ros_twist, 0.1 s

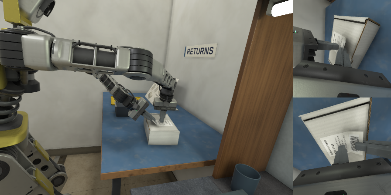R 592 -211 869, 9 15 -98, -87 49 0, 0. L 543 -192 873, 71 -41 -57, -50 28 -82, 0. Base. Camera 69 -725 1174, 60 76 -25, 80 -59 10

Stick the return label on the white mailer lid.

right_twist: {linear: {x: 0.000, y: 0.002, z: -0.005}, angular: {x: 0.00, y: 0.00, z: 0.00}}
right_gripper: {position: 0.000}
left_twist: {linear: {x: 0.000, y: 0.000, z: 0.000}, angular: {x: 0.00, y: 0.00, z: 0.00}}
left_gripper: {position: 0.000}
cmd_vel: {linear: {x: 0.000, y: 0.000}, angular: {z: 0.00}}
